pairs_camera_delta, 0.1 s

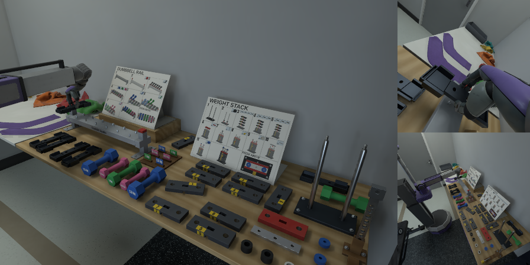R -699 -151 1458, -3 91 41, -84 -24 49, 29, tips 15 25 122, 23 68 123, 7 68 122, -8 29 65, -16 31 57. Base. Camera 630, 2 -91 -41

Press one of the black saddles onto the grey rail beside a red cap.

position x=+16 y=+17 z=+23 rotation rx=+0.3 ry=+0.2 rz=-0.2 grip=-14 thumb thumb_x=+2 thumb_y=+23 thumb_z=-8 index index_x=-2 index_y=-13 index_z=-3 middle middle_x=-1 middle_y=-12 middle_z=-4 ring ring_x=+0 ring_y=+0 ring_z=-2 little little_x=+1 little_y=+0 little_z=+1 | base forward=+0 left=+0 turn_left=+0.0
